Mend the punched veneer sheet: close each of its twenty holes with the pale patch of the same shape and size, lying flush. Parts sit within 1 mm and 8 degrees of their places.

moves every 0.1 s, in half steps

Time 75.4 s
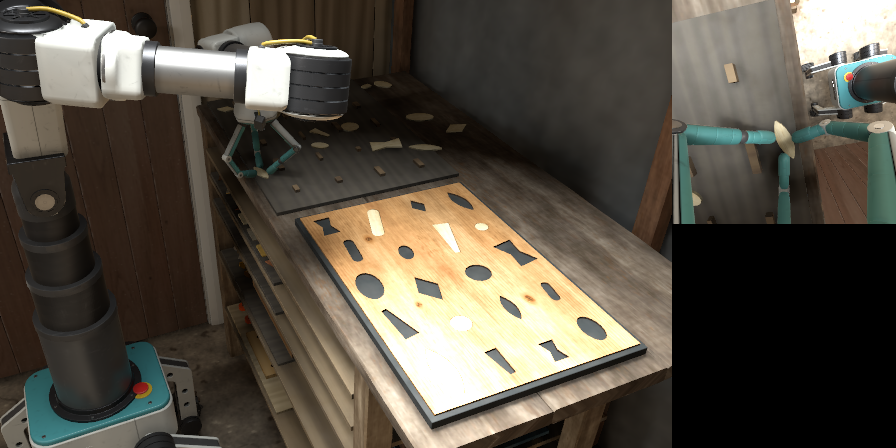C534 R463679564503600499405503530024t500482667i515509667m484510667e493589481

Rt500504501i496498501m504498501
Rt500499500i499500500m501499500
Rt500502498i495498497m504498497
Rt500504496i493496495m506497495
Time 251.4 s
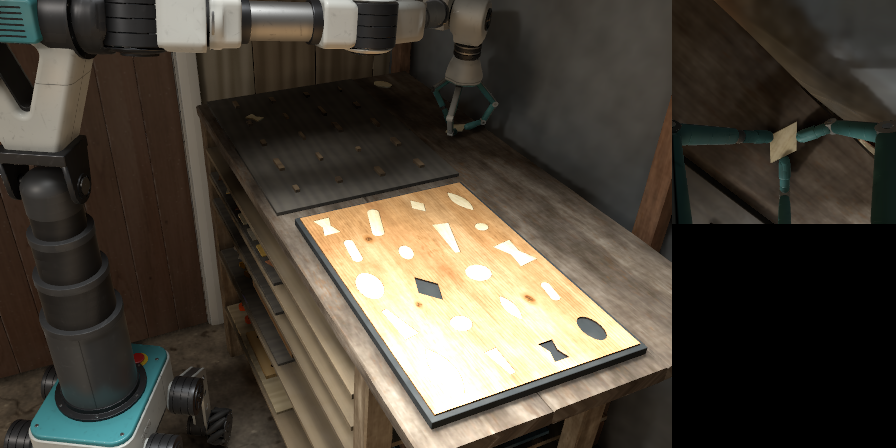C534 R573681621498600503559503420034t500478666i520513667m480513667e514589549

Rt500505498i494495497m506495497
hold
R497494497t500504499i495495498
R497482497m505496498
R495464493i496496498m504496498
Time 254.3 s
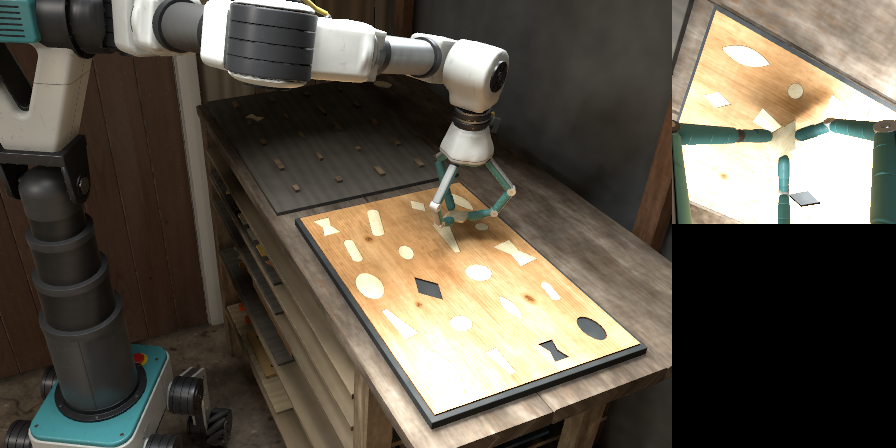C534 R555665500499600503536503407034t500477667i521511667m480511667e482563448

hold
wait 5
R499496502
hold
hold
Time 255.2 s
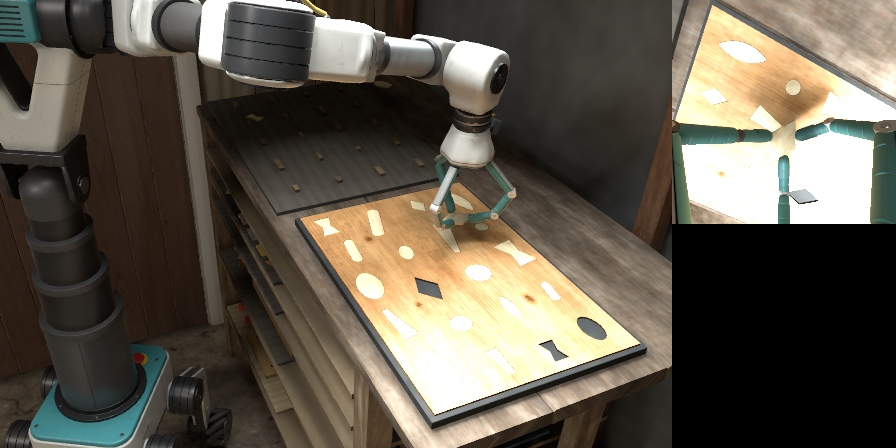C534 R555665499499600503536503407034t500477667i521511667m480511667e481563448

R499498502 B499502495
B495506481
B489512463
B486516450
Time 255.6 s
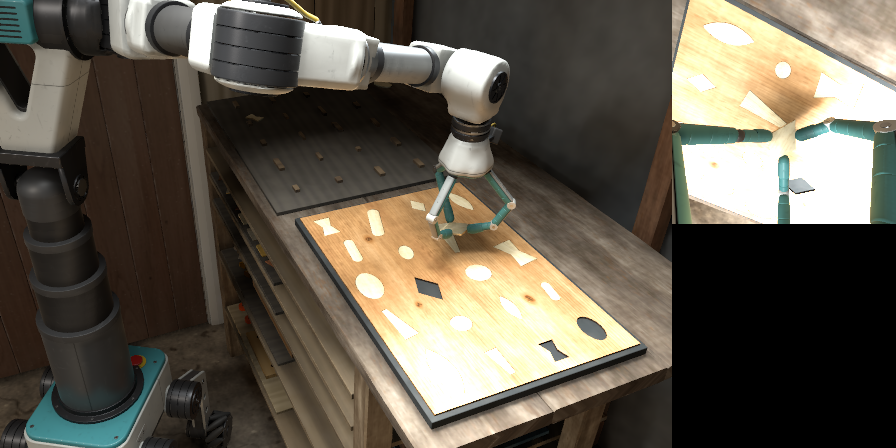C534 R552665488499600502531503405034t500477667i521511667m480511667e475563440

B486517449
R495494503501500498500 B488514458
R499498507 B493508476
hold
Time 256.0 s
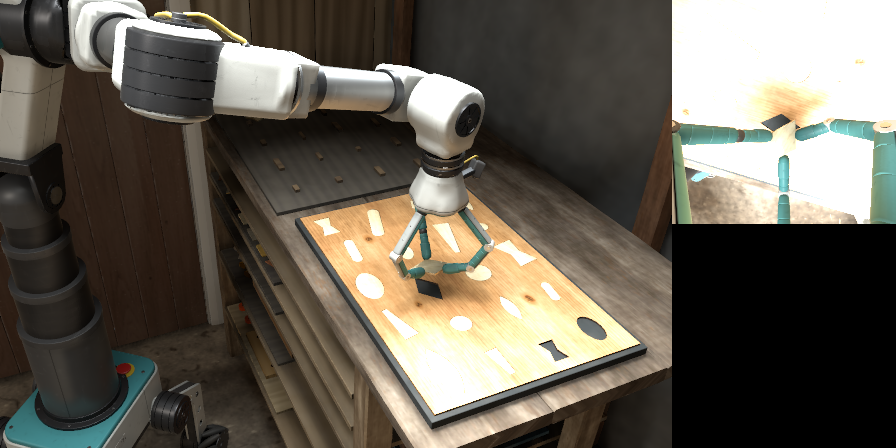C534 R539664463500600504520504402034t500477667i521511667m480511667e458563425

hold
hold
hold
hold
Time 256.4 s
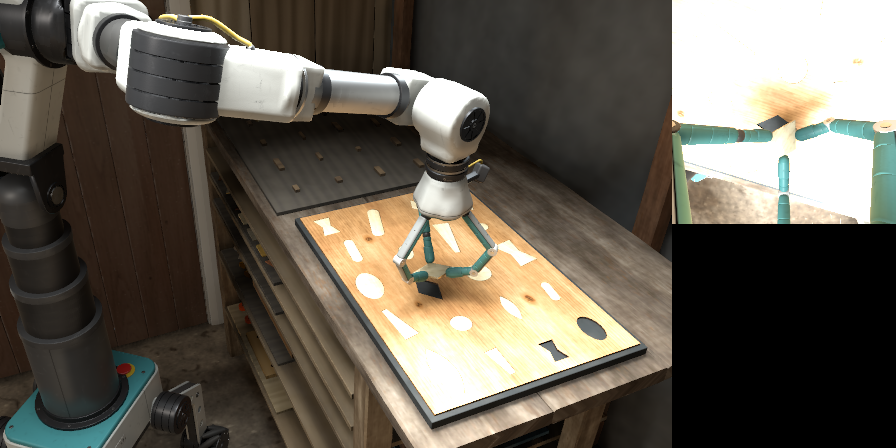C534 R541665463499600504519504402034t500477667i521511667m480511667e459564425

hold
R496486502
R497478500500498500500
R499472502500490500500
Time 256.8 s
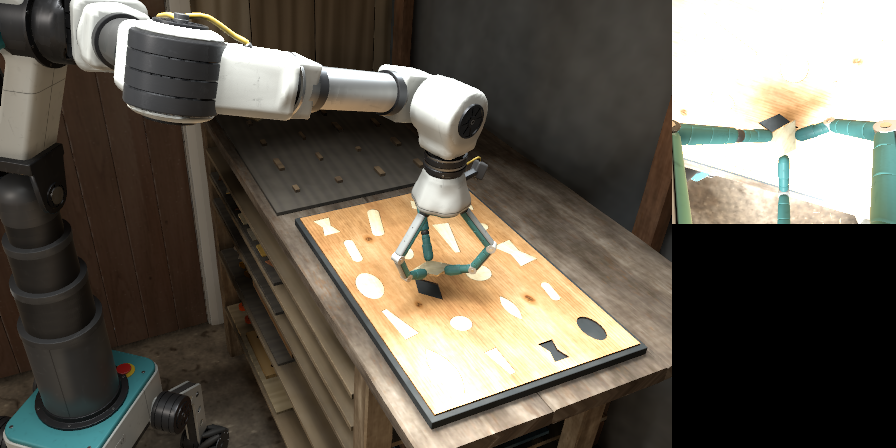C534 R540664463500600503520503402034t500477667i521511667m480511667e458563425

R497470503500478500500
R499478504498456499500
R498486506498436499500
R499494507498420499500e515518505
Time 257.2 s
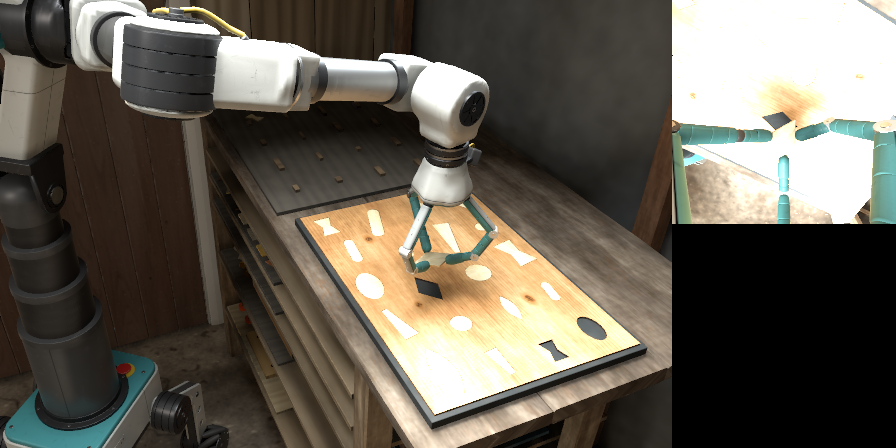C534 R540660463499600503541503409034t500477667i521511667m480511667e458562425

R496498507498414499500i498497498
R496498507498412499500
R496500507498414499500
R498508509498420499500
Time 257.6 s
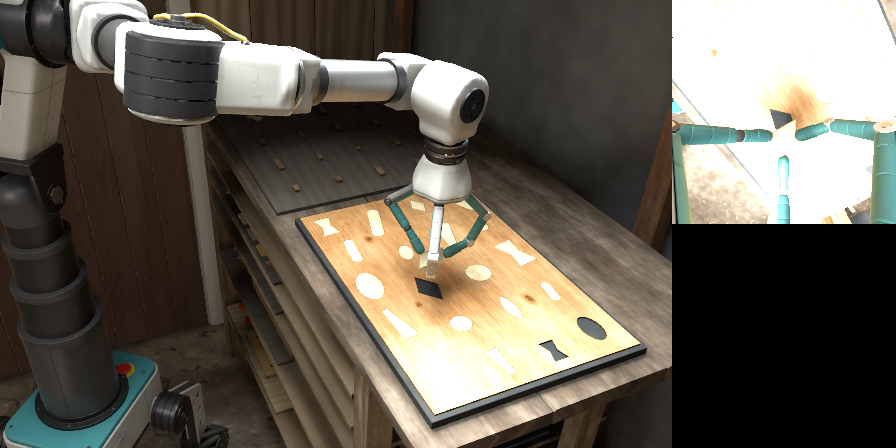C534 R540660464499600502580502441034t500477667i521511667m480511667e458563425

R498522509499426502500e516518506
R496534507499432502500e520526507
R498538506499434502500e520528507
R498528506500428500500
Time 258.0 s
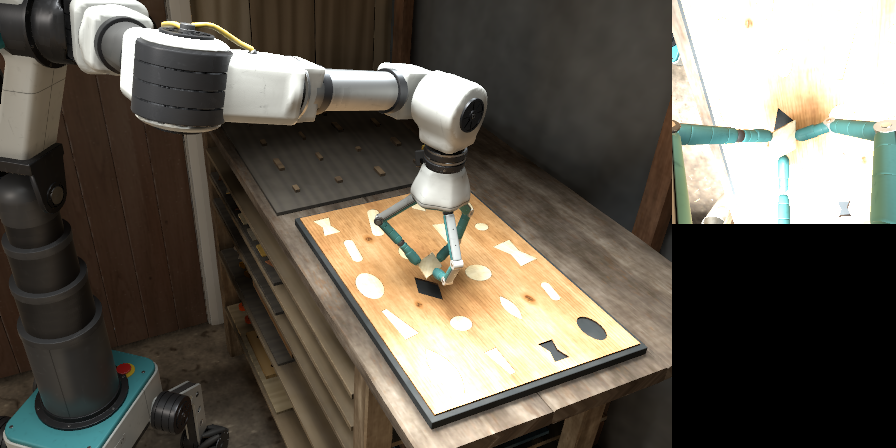C534 R539665465498600500598502479034t500477667i521511667m480511667e460566425

R499514507500422500500
R496504507500416500500
R496500507499416502500e515508507
R496502507499422502500e515512507
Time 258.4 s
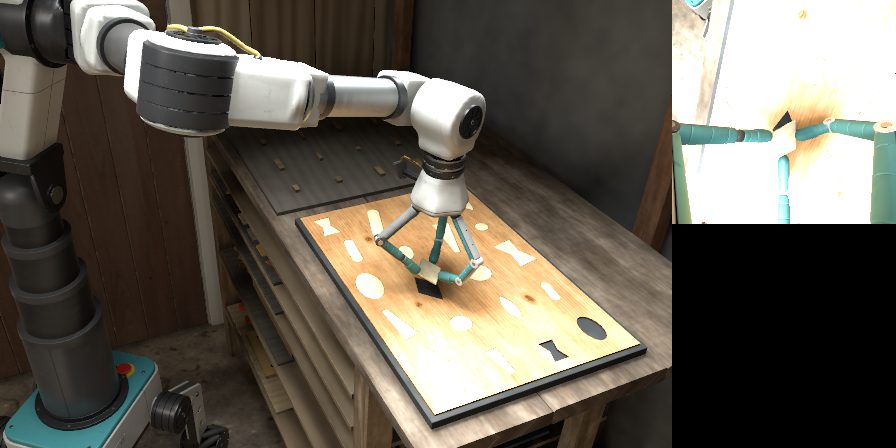C534 R539667466498600499596502527034t500477667i521511667m480511667e461567426

R496504507499434502500
R498514509500454500500
R498522506500472500500
R497524503
